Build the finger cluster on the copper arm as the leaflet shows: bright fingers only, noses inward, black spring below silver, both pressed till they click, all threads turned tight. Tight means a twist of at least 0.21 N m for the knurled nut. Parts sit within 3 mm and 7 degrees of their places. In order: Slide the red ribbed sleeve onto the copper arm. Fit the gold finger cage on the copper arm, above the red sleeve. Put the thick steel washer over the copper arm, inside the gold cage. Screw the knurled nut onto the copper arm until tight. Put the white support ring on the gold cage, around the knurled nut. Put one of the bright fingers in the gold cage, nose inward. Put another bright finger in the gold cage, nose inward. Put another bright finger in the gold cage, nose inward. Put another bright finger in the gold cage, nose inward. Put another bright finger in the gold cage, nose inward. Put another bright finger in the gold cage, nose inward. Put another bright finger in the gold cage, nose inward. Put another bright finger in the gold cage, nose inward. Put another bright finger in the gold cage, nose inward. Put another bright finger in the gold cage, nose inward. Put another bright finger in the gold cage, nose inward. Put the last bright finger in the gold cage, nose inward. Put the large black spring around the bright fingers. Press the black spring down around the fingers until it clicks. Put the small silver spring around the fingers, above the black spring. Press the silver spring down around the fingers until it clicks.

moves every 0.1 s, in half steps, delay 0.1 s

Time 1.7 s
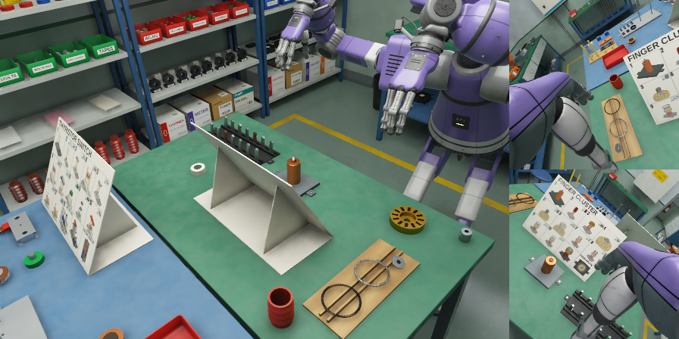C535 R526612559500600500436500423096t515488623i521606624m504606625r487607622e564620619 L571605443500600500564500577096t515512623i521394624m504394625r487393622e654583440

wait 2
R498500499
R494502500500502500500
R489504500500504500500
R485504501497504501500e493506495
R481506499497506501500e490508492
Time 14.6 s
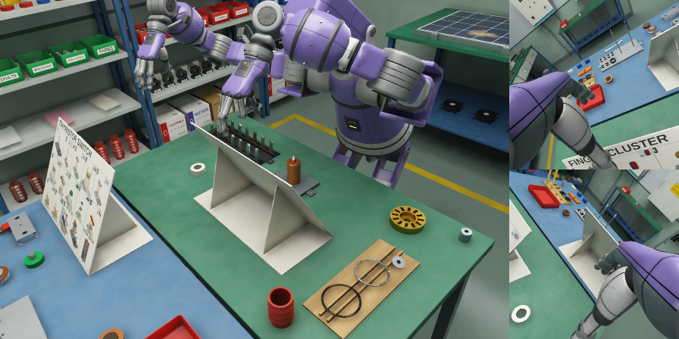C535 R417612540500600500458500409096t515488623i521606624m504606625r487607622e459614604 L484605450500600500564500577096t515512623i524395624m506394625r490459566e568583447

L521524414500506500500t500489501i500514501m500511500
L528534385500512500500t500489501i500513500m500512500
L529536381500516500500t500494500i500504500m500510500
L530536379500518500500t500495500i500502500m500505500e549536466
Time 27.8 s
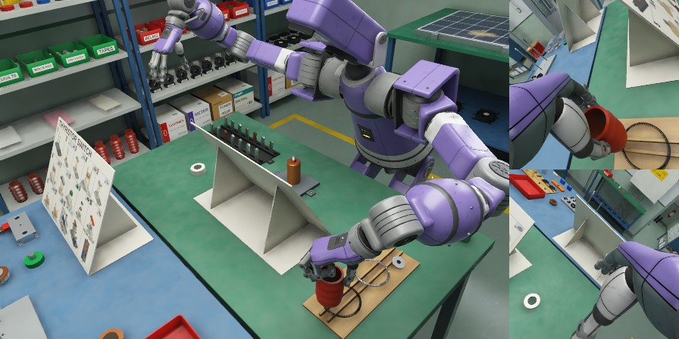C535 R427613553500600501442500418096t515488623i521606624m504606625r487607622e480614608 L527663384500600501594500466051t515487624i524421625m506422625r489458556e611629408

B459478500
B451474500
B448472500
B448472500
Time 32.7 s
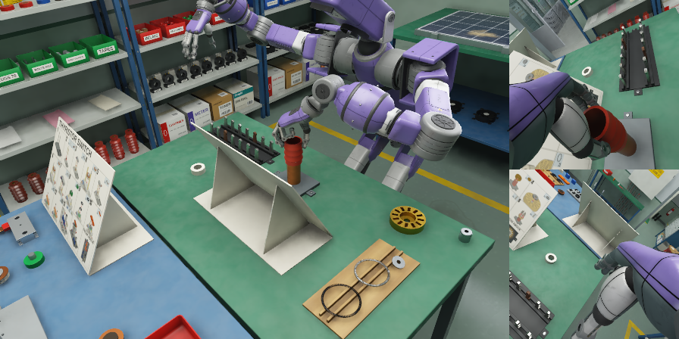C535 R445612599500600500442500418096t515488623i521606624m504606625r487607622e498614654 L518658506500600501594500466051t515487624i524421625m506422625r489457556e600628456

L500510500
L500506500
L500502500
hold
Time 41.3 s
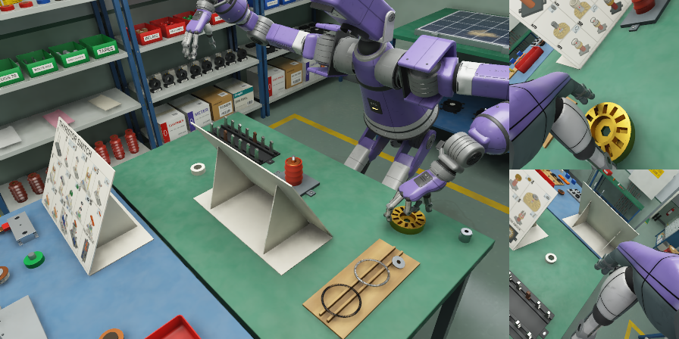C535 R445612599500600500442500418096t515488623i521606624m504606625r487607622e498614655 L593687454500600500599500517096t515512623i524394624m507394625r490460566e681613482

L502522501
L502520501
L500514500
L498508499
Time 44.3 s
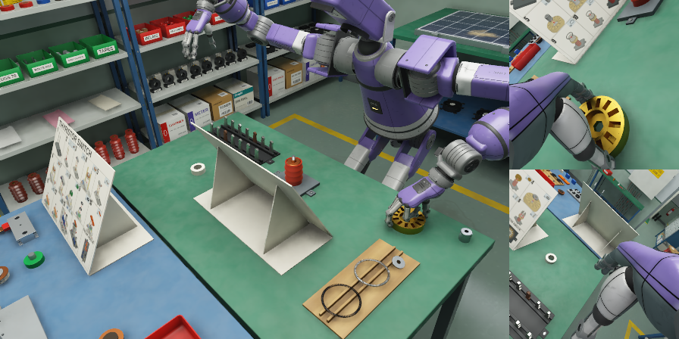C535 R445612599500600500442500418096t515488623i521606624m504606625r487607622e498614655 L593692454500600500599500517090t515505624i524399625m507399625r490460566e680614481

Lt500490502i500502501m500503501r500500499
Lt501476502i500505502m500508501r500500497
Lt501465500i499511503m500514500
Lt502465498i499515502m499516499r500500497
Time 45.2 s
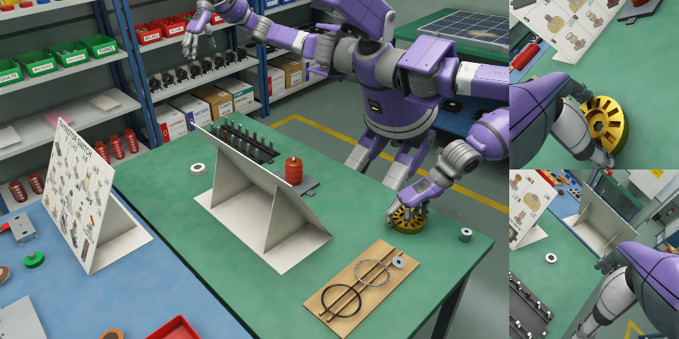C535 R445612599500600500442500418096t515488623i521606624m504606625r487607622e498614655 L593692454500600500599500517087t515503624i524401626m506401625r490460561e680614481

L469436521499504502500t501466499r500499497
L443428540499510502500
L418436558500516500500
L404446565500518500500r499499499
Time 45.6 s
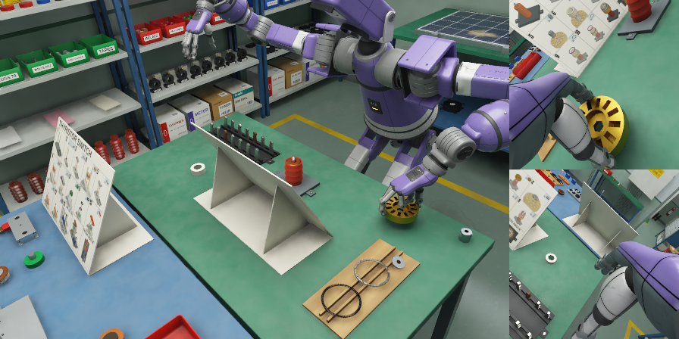C535 R445612599500600500442500418096t515488623i521606624m504606625r487607622e498614655 L586683459500600500599500513086t515503624i523401626m506401625r490459557e679614480

L404456565500520500500
L404460568500520500500
L402460569500522500500r500498499
L404460565501522503500e384530444
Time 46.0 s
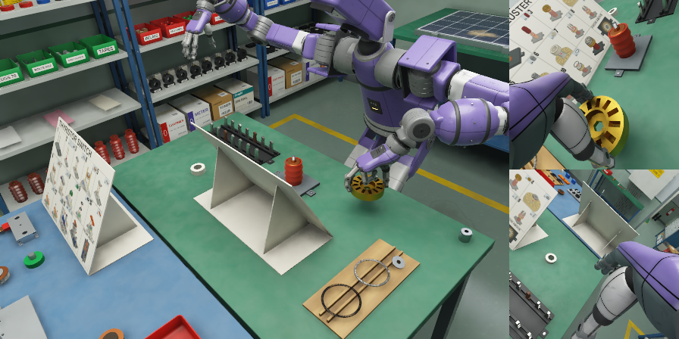C535 R445612599500600500442500418096t515488623i521606624m504606625r487607622e498614655 L565674473501600500600499499086t515502624i523401626m506401625r489458556e663623466

L407460565501520503500e383518454
L406458567499520502500e368512464
L404460568500520500500e360508476
L404462568500518500500e363500487
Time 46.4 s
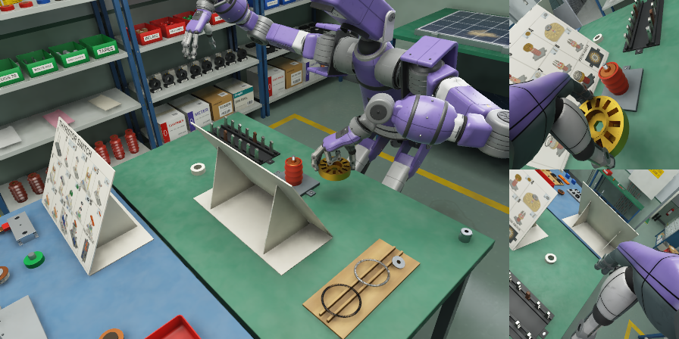C535 R445612599500600500442500418096t515488623i521606624m504606625r487607622e499614655 L544666488500600500598500483086t515502624i523401626m506401625r490456555e636629455

L409464564501514503500e376494499
L418472558501510503500e389494509
L429486551e406496515
L454508533e443504512
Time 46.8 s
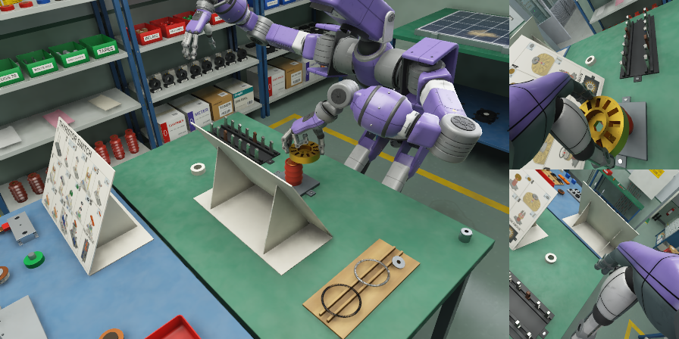C535 R445612599500600500442500418096t515488623i521606624m504606625r487607622e498614654 L524660502500600500596500472086t515502624i523401626m506400625r490456555e608628454

L479522515e480512506
L495518504e496510502
hold
hold
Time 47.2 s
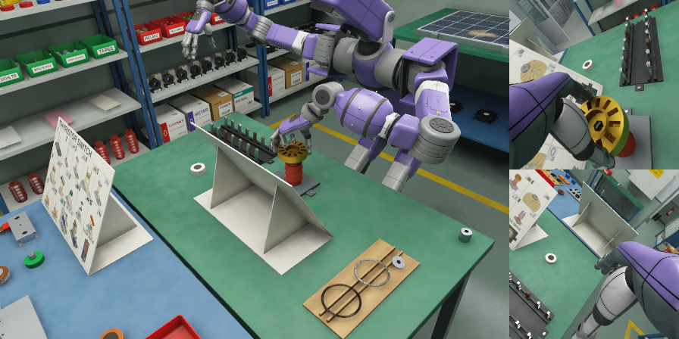C535 R445612599500600500442500418096t515488623i521606624m504606625r487607622e498614654 L518664506500600500596500471086t515502624i523401626m506400626r490456555e601630456

hold
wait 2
L503494499
hold
hold
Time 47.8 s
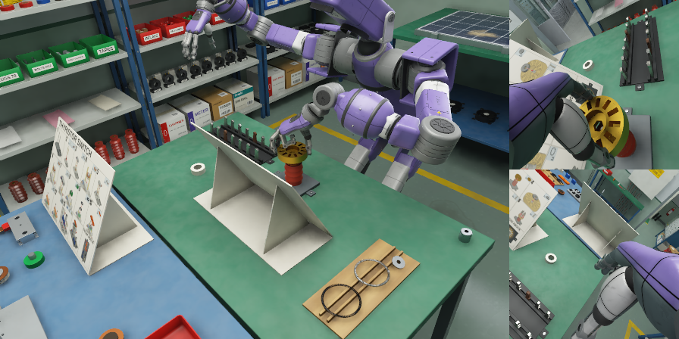C535 R445613599500600500442500418096t515488623i521606624m504606625r487607622e498614654 L518664506500600500596500471086t515502624i523401626m506400626r490456555e601630456

hold
L503496502498502499500
L503498502
L503504502
L502508501
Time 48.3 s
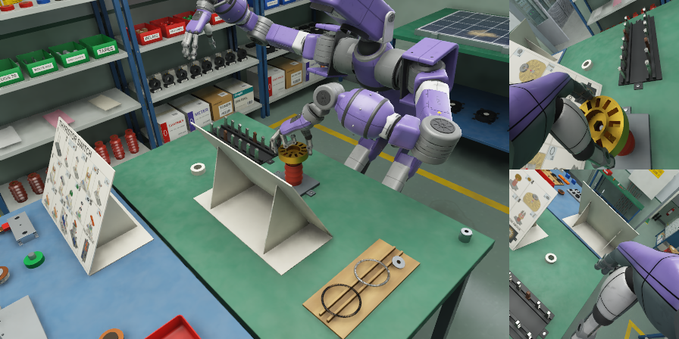C535 R445613599500600500442500418096t515488623i521606624m504606625r487607622e498614654 L518664506500600499596499471086t515502624i523401626m506400626r490456555e601630456

L500510500
L500508500
L500504500
L502502501
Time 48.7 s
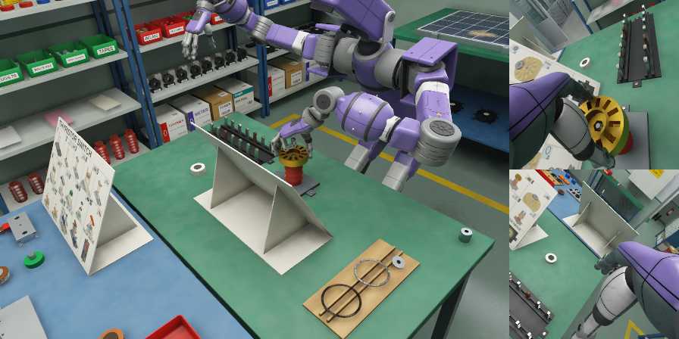C535 R445613599500600500442500418096t515488623i521606624m504606625r487607622e498614654 L518667506500600499596499471086t515502624i523401626m506400626r490456555e601632456

L502502501
L500500500
L500502500499498502500
L500502500499496502500
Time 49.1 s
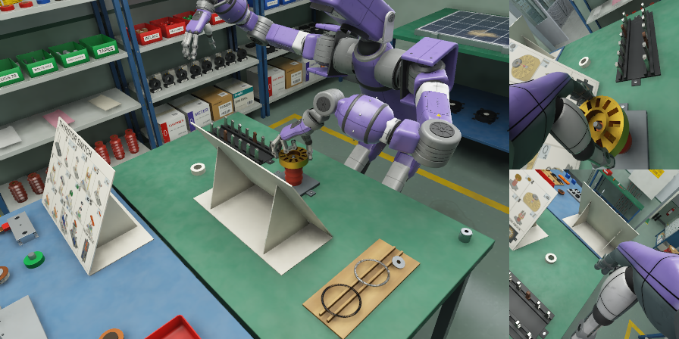C535 R445613599500600500442500418096t515488623i521606624m504606625r487607622e498614654 L519669506500600499596499471086t515502624i523401626m506400626r490456555e602633456

L502498501500496500500
hold
hold
L500500500t500475500i500512502m500512500
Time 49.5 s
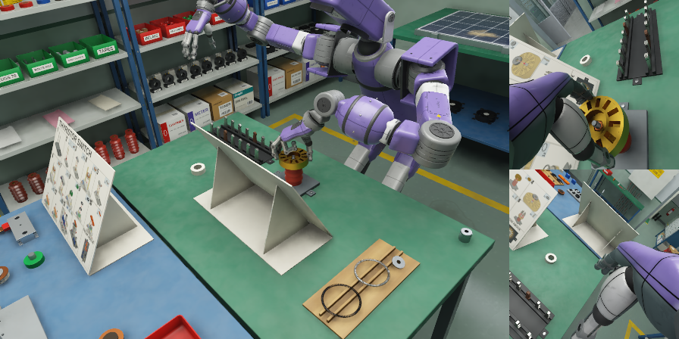C535 R445613599500600500442500418096t515488623i521606624m504606625r487607622e498614654 L519670506500600499596500473086t515502624i523401626m506400625r490456555e602633456

Lt500492501i500504501m500504500
Lt500501500i500499500m500499500
Lt500501500i500499500m500499500
Lt500501500i500498500m500498500
Lt500501500i500498500m500498500
Lt500505499i500497499m500495500r500501502
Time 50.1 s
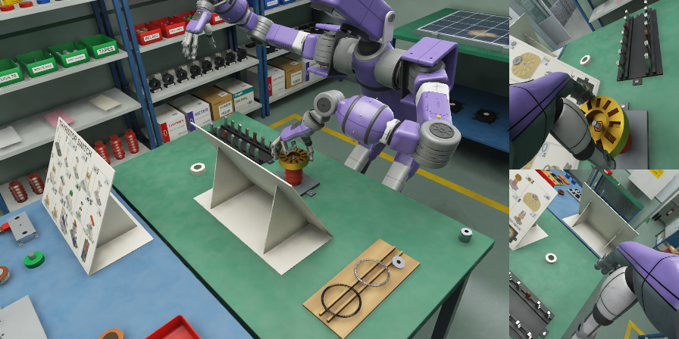C535 R445612599500600500442500418096t515488623i521606624m504606625r487607622e498614654 L519669506500600499596500473092t515505624i524397625m507398625r490456555e602634456

Lt500506499i500497499m500496500r500502505
Lt500504500m500499500r500503506
Li500497499r500502507
Li500499500r500501505
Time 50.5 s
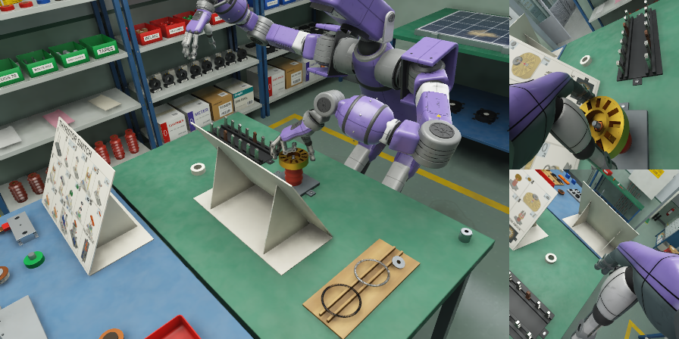C535 R445613599500600500442500418096t515488623i521606624m504606625r487607622e498614654 L519670506500600499596500473096t515511623i524395624m507395625r490459561e602634456

Li500501500r500500504
Li500502501
hold
hold
L501470498t500498501i500505501m500502500
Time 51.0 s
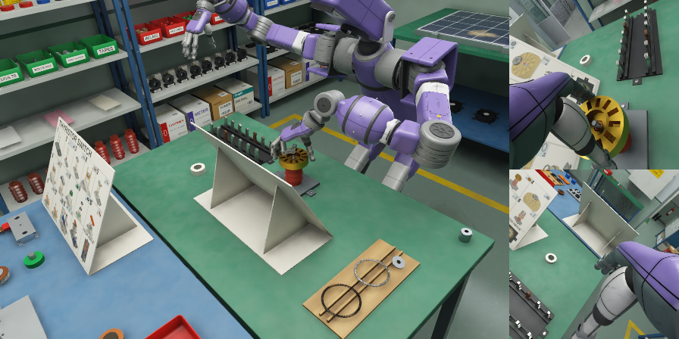C535 R445612599500600500442500418096t515488623i521606624m504606625r487607622e498614654 L519670506500600499596500473096t515510624i524396625m507395625r490460566e602634456

L504442493502496501500t500493501i500510501m500508500
L518434474504492500500t500488501i500512500m500512500
L533444450507490500500t500488501i500510500m500512500
L543476433509488501500t500492500i500510500m500512500e578486487
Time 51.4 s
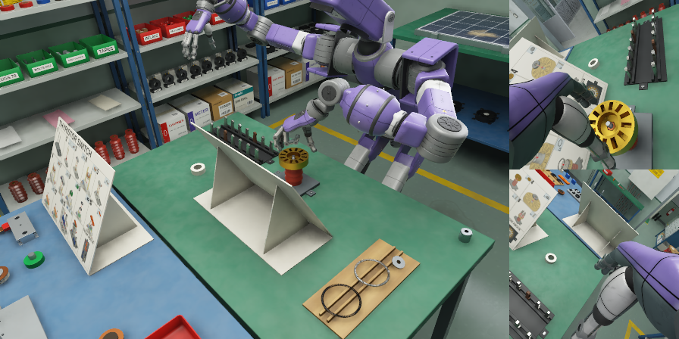C535 R445613599500600500442500418096t515488623i521606624m504606625r487607622e498614654 L521658502500600501597501477082t515503625i524407626m507405625r490459566e604629455

L551506421509484501500i500511500m500512500
L553520417509484501500t500498498i500510500m500512500
L552524419509484501500t500493499i500510500m500512500
L552526415510482504500t500490500i500512500m500512500
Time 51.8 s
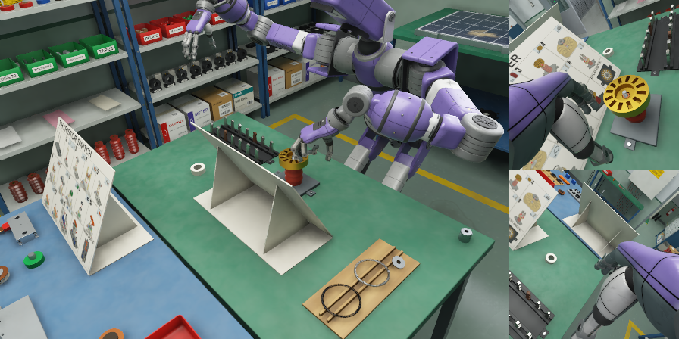C535 R445613599500600500442500418096t515488623i521606624m504606625r487607622e498614655 L534660483498600509599503490058t515494624i524421626m507421626r490459566e628629454

L552526415510482504500t500489500i500512500m500512500
L553526417510482504500t500489500i500506500m500505500
L553526417510482504500t500489500i500505500m500505500
L553524417510482504500t500489500
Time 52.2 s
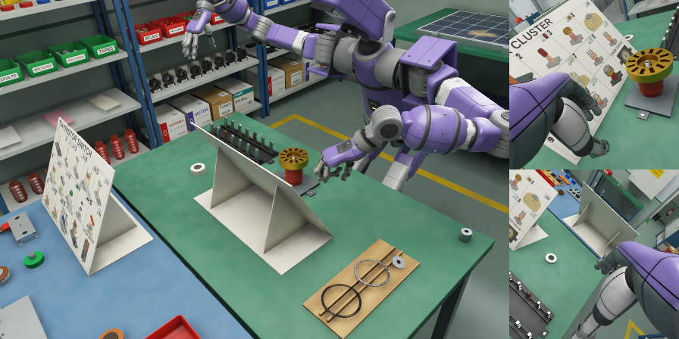C535 R445612599500600500442500418096t515488623i521606624m504606625r487607622e498614655 L544665467493599515600506502036t515482625i524431626m506431626r490459566e643629457

L552524419510482504500t500498499i500504499m500503499
L553526417510482504500t501490498i499507498m500507498r500500499
L553526417509482505500t500497500i500500499m500501500r500500501
L553524417507482504500t501492499i500502499m500503499r501500500
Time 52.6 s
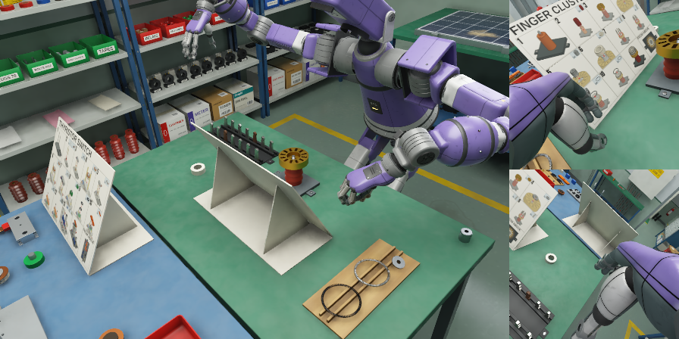C535 R445612599500600500442500418096t515488623i521606624m504606625r487607622e498614655 L555670449488597521598509516021t515473623i523437624m507437624r490459565e655627461

L554524418507484504500t500502501i501496501m500497501r500500501
L552526422507486504500t500501501i500498501
L553526417507486504500
L549524424507486504500
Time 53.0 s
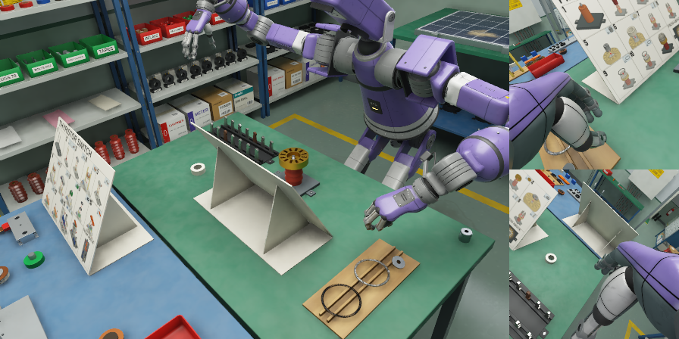C535 R445612599500600500442500418096t515488623i521606624m504606625r487607622e498614655 L567676431482595525595511529022t515472624i524434625m507435625r490460566e661626464

L545524429505488503500
L539524440
L529524452500498500500e485506491
L519526469
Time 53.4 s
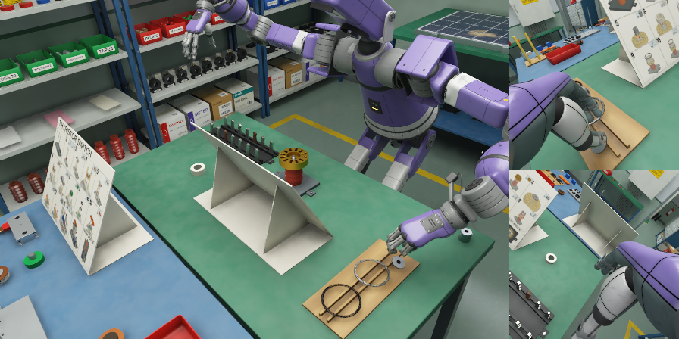C535 R445612599500600500442500418096t515488623i521606624m504606625r487607622e498614655 L576681417478594527593512535023t515472625i524434625m507434625r490459566e659628464

L509524482
L503516495
hold
hold
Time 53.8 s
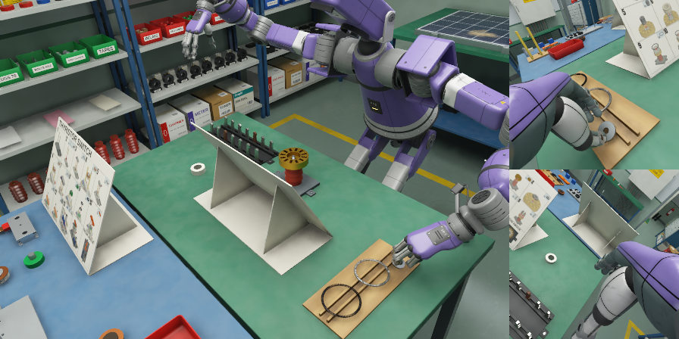C535 R445612599500600500442500418096t515488623i521606624m504606625r487607622e498614655 L578685413478594527593512535023t515472625i524434625m507434625r490459566e657629462

L498510503
L497520505501500503500
L496520507
L497516505502500501500
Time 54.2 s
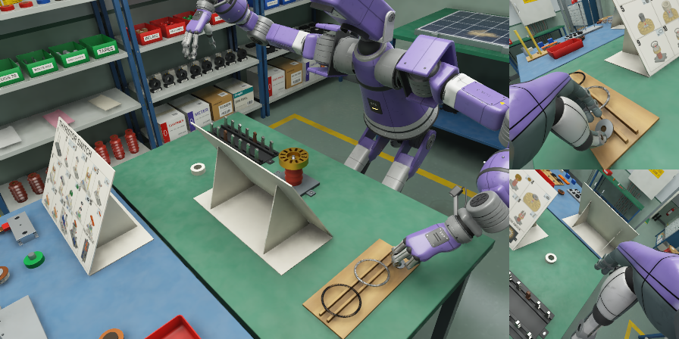C535 R445612599500600500442500418096t515488623i521606624m504606625r487607622e498614655 L577688414477593527593513536023t515472625i524434625m507434625r490459566e657629462

L496512502
L496508502
hold
L499504502
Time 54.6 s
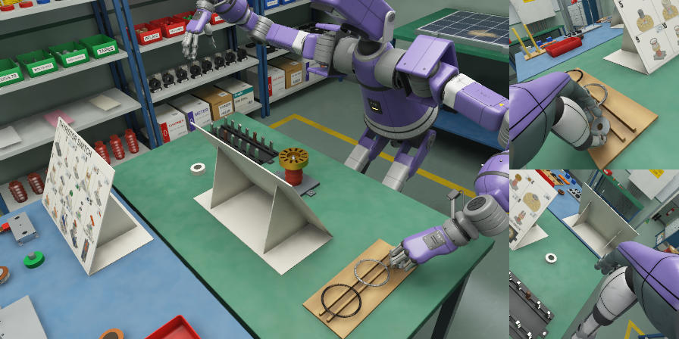C535 R445612599500600500442500418096t515488623i521606624m504606625r487607622e498614655 L577690415477593528593513536023t515472625i524434625m507434625r490459566e657630462

hold
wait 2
Lt500493500i500505500m500505500
hold
Li500505500m500505500
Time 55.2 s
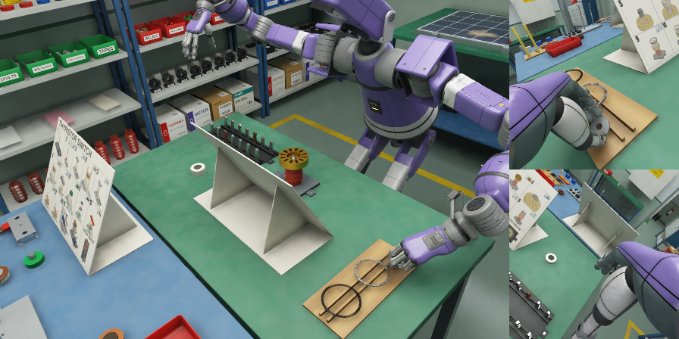C535 R445612599500600500442500418096t515488623i521606624m504606625r487607622e498614655 L577690415476593528593513536022t515472625i524435625m507435625r490459566e657630462

Lt500494499i500505500m500500499
Lt500499499i500505500
Lt500493498i500502499m499505498
Lt501484495i499507497m499510497r500500498
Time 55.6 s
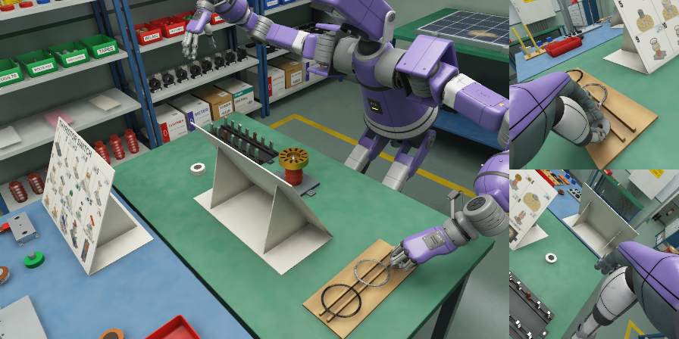C535 R445612599500600500442500418096t515488623i521606624m504606625r487607622e498614655 L577690415476593527593513536015t515468625i524440626m507436625r490459566e657630462

Lt503474490i498511495m499513495r500500497
Lt503472489i498512495m499515494
Lr500500497
Lt505472489r500500497
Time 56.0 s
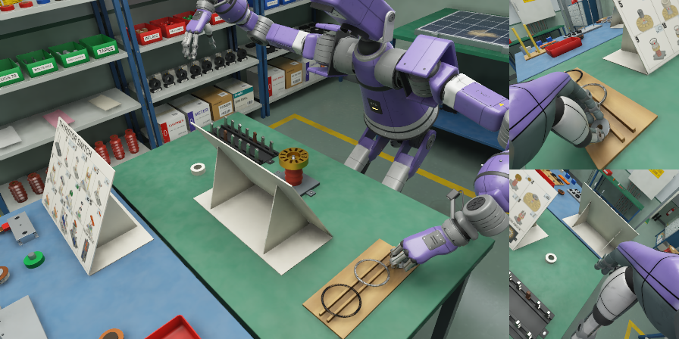C535 R445612599500600500442500418096t515488623i521606624m504606625r487607622e498614655 L577690415477593528593513536012t513466624i525440625m506438625r490459563e657630462

hold
Lm500501500r500499497
hold
L500500500
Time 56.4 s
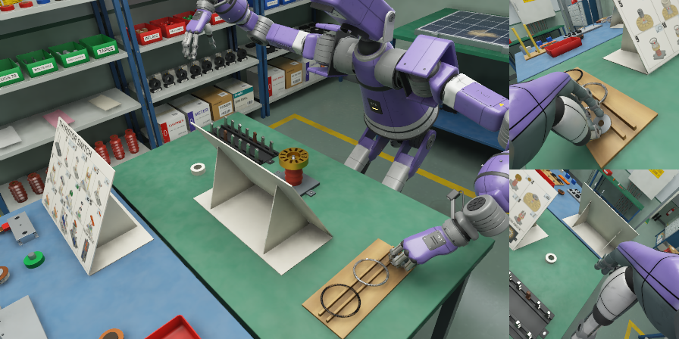C535 R445612599500600500442500418096t515488623i521606624m504606625r487607622e498614655 L577690415476593528593513536003t512461623i526435626m505450621r490459560e657630462

L501496498r500499497
L502490497
L503484495
L506482494
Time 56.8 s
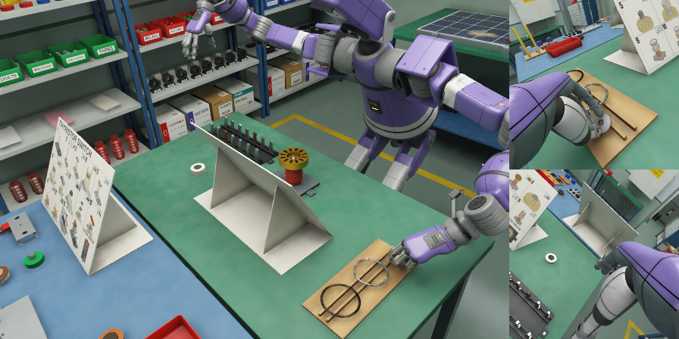C535 R445612599500600500442500418096t515488623i521606624m504606625r487607622e498614655 L577688414477593528593513536003t512460623i526435626m505450621r490458557e657630462

L506480494
L503484495
L502492497
hold
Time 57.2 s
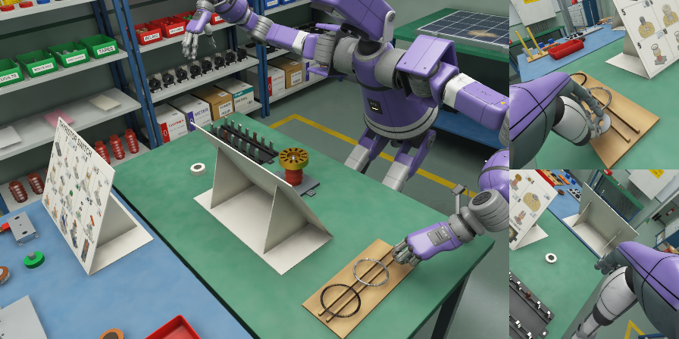C535 R445612599500600500442500418096t515488623i521606624m504606625r487607622e498614655 L578685413477593527593513536003t512460623i526435626m505450621r490458556e657629462

hold
L490478517
L478458536498500499500
L466458556495500497500
L454468575496500495500
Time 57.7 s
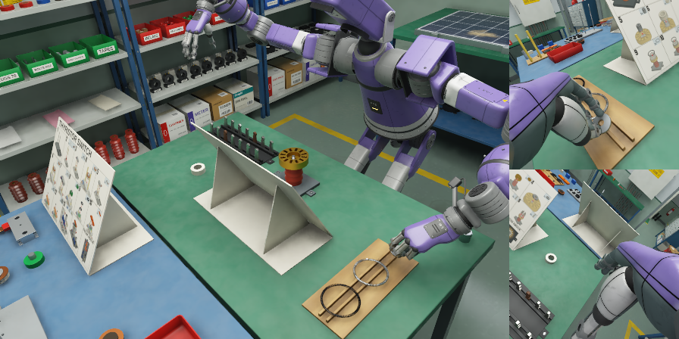C535 R445612599500600500442500418096t515488623i521606624m504606625r487607622e498614654 L576681417477593527593513536003t512460623i526435626m505450621r490458556e659627463

L447476583494500494500
L447478583494500494500
L447478583494500494500
L448478581493500496500
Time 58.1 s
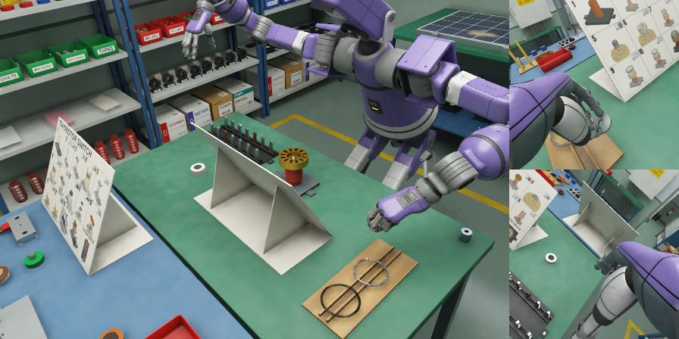C535 R445612599500600500442500418096t515488623i521606624m504606625r487607622e498614655 L565675434481596523593510535003t512460623i526435626m505450621r490458556e662625465

L446478584493500496500
L446478584494500494500
L447478583494500494500e457510478
L448480581493500493500e447508475
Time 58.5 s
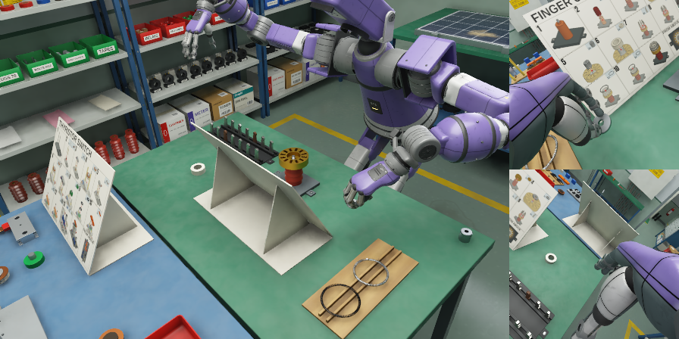C535 R445612599500600500442500418096t515488623i521606624m504606625r487607622e498614655 L552670454486598517594508535003t512460623i526435626m505450621r490458556e655627461

L448478581493500493500
L448480581494500494500
L446478584494500494500
L447478583493500493500
